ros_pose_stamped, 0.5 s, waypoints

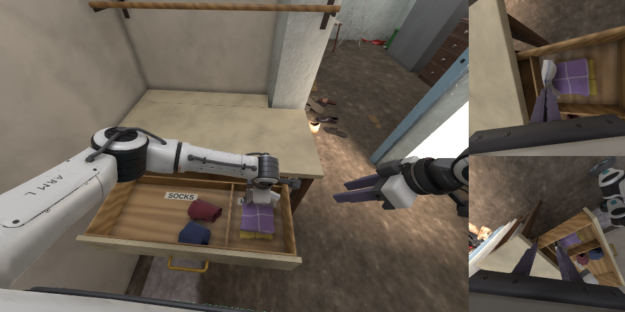R 431 -279 913, 31 31 -90, -71 70 -1, 50. L 495 -50 773, 34 -3 -94, -94 -1 -34, 3. Base. Head 6 49. Camera 148 8 1355, 66 7 -75, 10 -100 0
right_pose: {position: {x: 0.4309, y: -0.2793, z: 0.9126}, orientation: {x: -0.378, y: 0.898, z: 0.082, w: 0.209}}
right_gripper: {position: 0.0497}
left_pose: {position: {x: 0.4945, y: -0.0501, z: 0.7730}, orientation: {x: -0.697, y: 0.696, z: -0.133, w: 0.112}}
left_gripper: {position: 0.0032}
base: {forward: 0.0000, left: 0.0000, turn_left: 0.000}
head: {pan: 0.099, tilt: 0.850}

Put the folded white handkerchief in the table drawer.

right_pose: {position: {x: 0.4308, y: -0.2792, z: 0.9127}, orientation: {x: -0.378, y: 0.898, z: 0.082, w: 0.209}}
left_pose: {position: {x: 0.4280, y: -0.0415, z: 0.7172}, orientation: {x: -0.701, y: 0.699, z: -0.109, w: 0.088}}
left_gripper: {position: 0.0007}
